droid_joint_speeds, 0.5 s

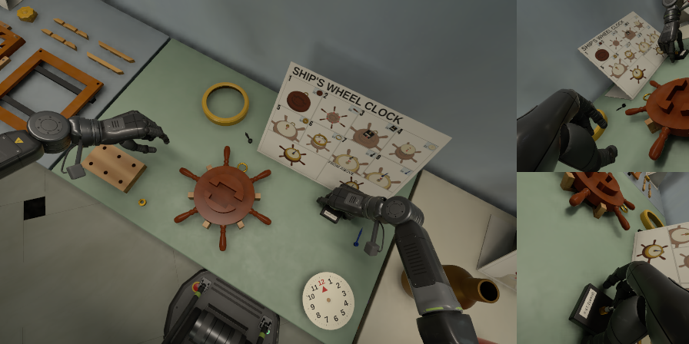R joints 63 21 -84 47 112 -54 -79, 546 -94 16, 4 0 -100, 3 100 0, 52, tips 15 1 124, 15 92 126, 6 44 74, -10 40 66, -22 39 60. L joints -9 80 -13 94 -34 32 106, 422 403 150, 25 -34 -91, -77 50 -40, 15, tips 15 -25 124, 16 -68 126, 6 -43 74, -10 -40 66, -21 -39 60. Torso joints 378. Base. Camera 285 68 788, 30 11 -95, 49 -87 6

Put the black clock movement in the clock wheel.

[0.00, 0.00, 0.00, 0.00, 0.00, 0.00, 0.00, 0.57, 0.000, 0.016, 0.000, 0.000, -0.012, 0.000, 0.000, 0.000, 0.000, 0.000, 0.000, 0.000, 0.000, 0.000, 0.000, 0.00, 0.00, 0.00, 0.00, 0.00, 0.00, 0.00, 0.84, 0.000, 0.000, 0.000, 0.000, 0.000, 0.000, 0.000, 0.000, 0.000, 0.000, 0.000, 0.000, 0.000, 0.000, 0.000, 0.000, 0.000, 0.000, 0.000]
